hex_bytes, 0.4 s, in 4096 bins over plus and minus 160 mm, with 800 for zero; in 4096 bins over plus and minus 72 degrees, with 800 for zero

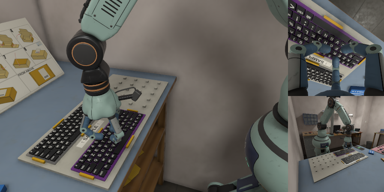R -104 387 426, 7 100 1, -32 4 -95, 27, tips 0 -21 132, 18 10 132, -20 11 135. Base. Camera 435, -1 52 85, 100 2 0

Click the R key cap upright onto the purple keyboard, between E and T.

9477F261D7D07A2802D0C80080080080080080080F8027F2800800800
